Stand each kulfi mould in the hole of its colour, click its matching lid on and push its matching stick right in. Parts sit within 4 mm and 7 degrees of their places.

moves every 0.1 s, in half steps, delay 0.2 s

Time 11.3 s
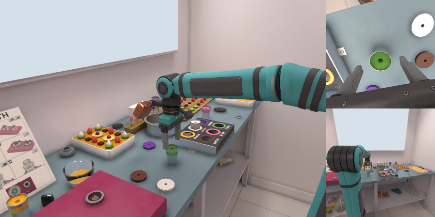C520 R505609450501600500447500415082

R502498499
hold
hold
hold
R503498500
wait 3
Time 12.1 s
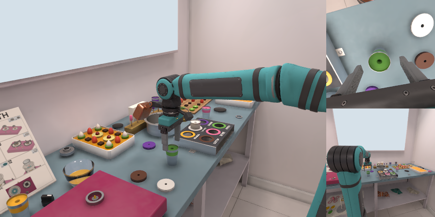C520 R505609450500600500447500415082

R503506500
R503514500
R501530502
R501542502
R503542500
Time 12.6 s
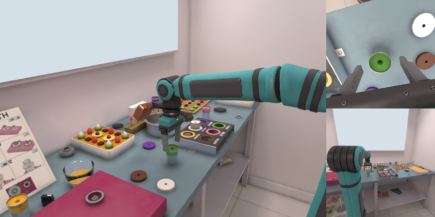C520 R505611451500600500447500415082

R502532499
R502518499
hold
hold
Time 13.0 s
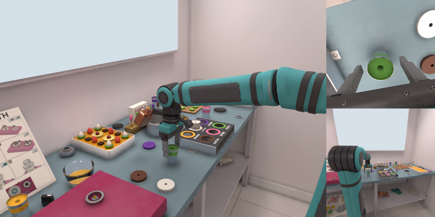C520 R505618451500600500447500415082

R502498499501500502460
R502498499501500502460
R502498499500500500460
R502498499500500500460
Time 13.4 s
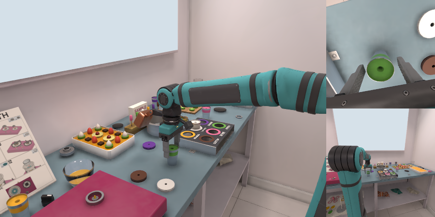C520 R505618451500600500447500415052

R502498499500500500490
R502498499500500500490
R502498499500500500490
hold
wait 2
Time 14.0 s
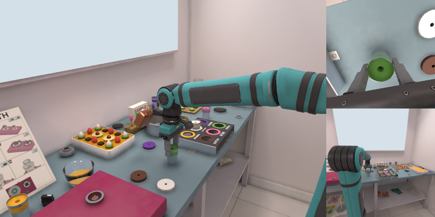C520 R505618451500600500447500415052

hold
R502486499
R503470500
R510444507
R521422519
R542416544
R563422568
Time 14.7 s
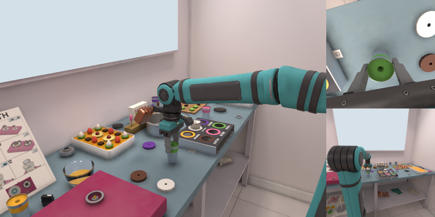C520 R506611452500600500447500415052

R580442588
R590460598
R595474602
R596484603
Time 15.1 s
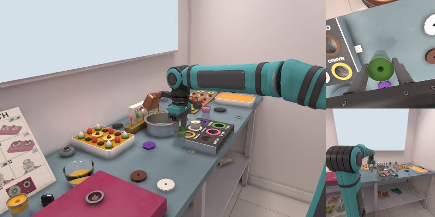C520 R517601464499600499447499415052

R599488604
R599492604
R599494604
R597494605
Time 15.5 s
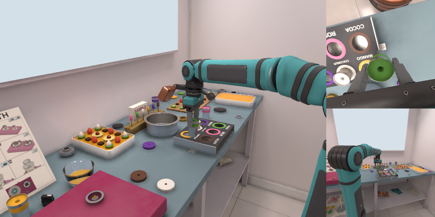C520 R535599483499600499447499415052

R596494603
R597492605
R599492604
R596494603
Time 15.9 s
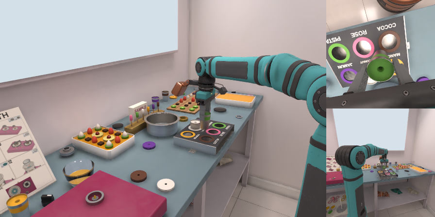C520 R551598500499600499447499415052

R590502595
R579512583
R557522560
R536526535
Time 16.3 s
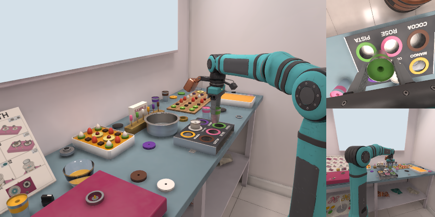C520 R563599513499600499447499415052

R516518515502500499500
hold
hold
R500498497
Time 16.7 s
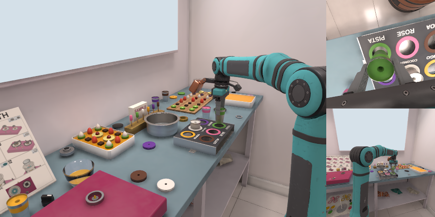C520 R568603518500600500447500415052

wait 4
R498496497
hold
hold
hold
R499502496
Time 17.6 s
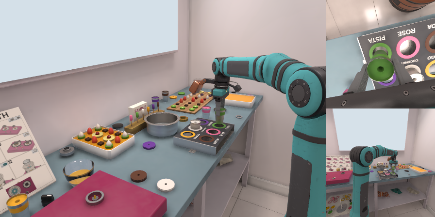C520 R568603518500600500447500415052

R499512496
R500532497
R500548497
R500554497
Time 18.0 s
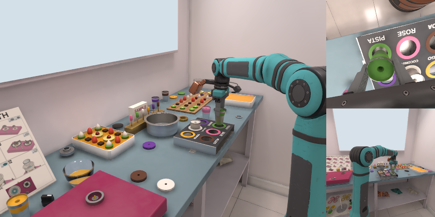C520 R568605518500600500447500415052

R500552497
R500540497
R500530497
R499516498
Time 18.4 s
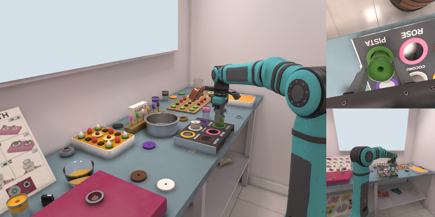C520 R568614518500600500447500415052

hold
hold
hold
R500498497500500500513
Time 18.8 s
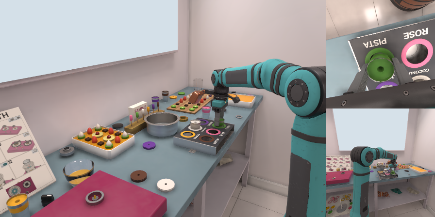C520 R568617518500600500447500415052

hold
hold
hold
R500492497
R500478497
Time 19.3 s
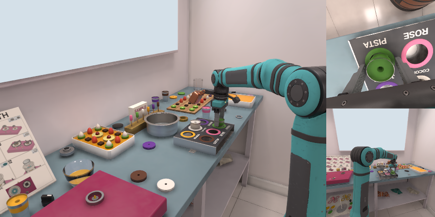C520 R568617518500600500447500415065

R498458494
R494436492500498500500
R477428479500494500500
R452434458500488500500
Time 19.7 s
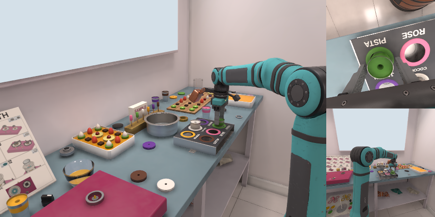C520 R568612518500600500447500415065

R425450439502484499500
R406470420500482500500
R393484410500482500500
R388494406500482500500
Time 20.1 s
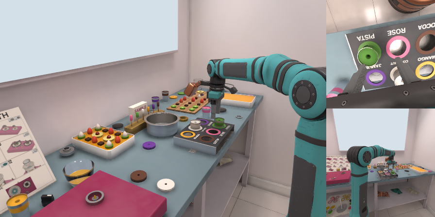C520 R555603508501600500455500411065

R387498404500482500518
R387500404498482501500
R385498406500480503500
R385498406500480503500
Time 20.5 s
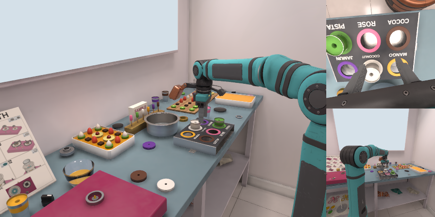C520 R537603494501600500464501407065

R387498404500480503500
R387500404498480501500
R385500406498482501500
R385500406498482501500
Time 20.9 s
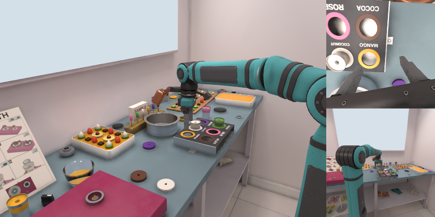C520 R518603479501600500475501403083

R384500404498482501500
R386500403498480501500
R387500404498480501500
R385500406498480501500
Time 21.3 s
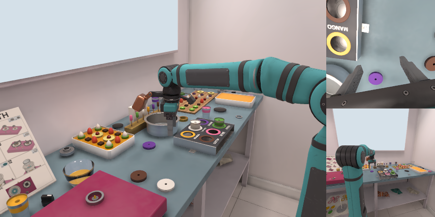C520 R502603466501600500484500401083

R385500406500482503500
R385500406500482503500
R385500406498482501500
R385500406500480500500
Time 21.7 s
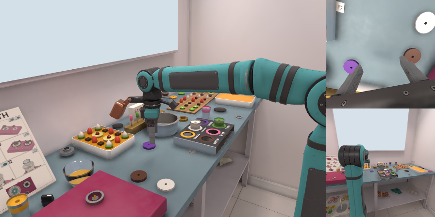C520 R481603449500600501496501400083

R385500406500480500500
R385500406498480501500
R388500406498482501500
R387500407498482501500
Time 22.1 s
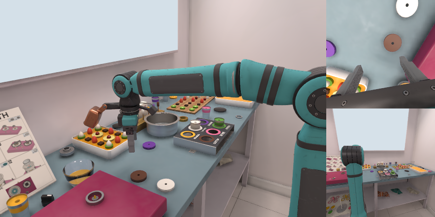C520 R462603435501600501507501400083

R387500407498480501500
R385500406498480501500
R385500406498480501500
R387500407498482501500
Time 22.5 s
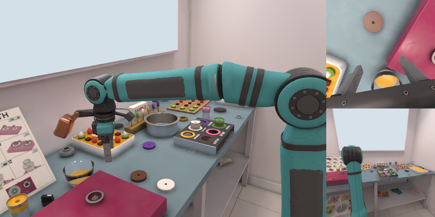C520 R445603422501600501517500401083

R387500407498482501500
R387500407498482501500
R388500406498480501500
R389500408498480501500
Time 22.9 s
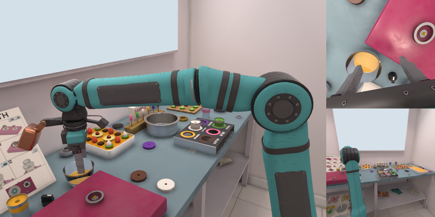C520 R426604407501600500527500404083

R389500408500480503500
R389500408500482503500
R393504410500482500500
R401510416500482500500
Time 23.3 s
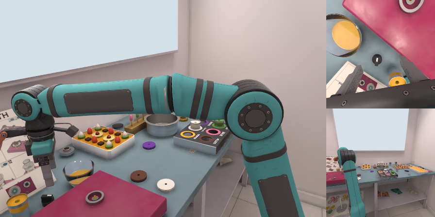C520 R408604392500600500537500407083

R420520432500484500500
R447526455
R473522477498494501500
R490514490
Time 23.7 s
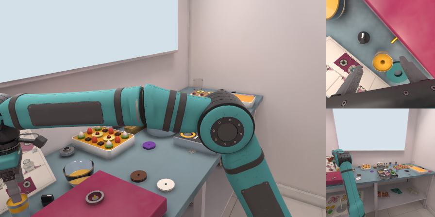C520 R393608380501600501546500411083

hold
hold
hold
hold
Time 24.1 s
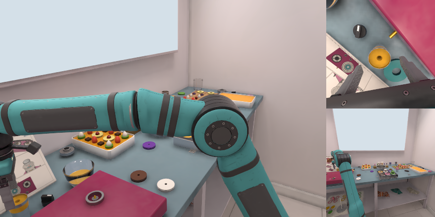C520 R392609379500600500546500411083

hold
hold
R507496502
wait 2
R504496502
hold
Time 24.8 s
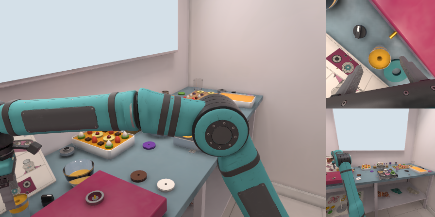C520 R392609380500600500546500411083

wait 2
R508502501
R512510503
R512526503
R510540503
R504542502
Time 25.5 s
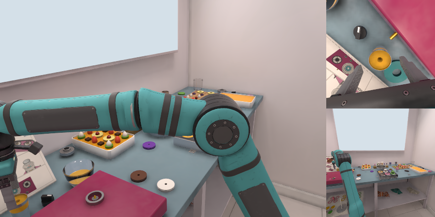C520 R393610380500600500546500411083

R503534500
R503518500
hold
hold
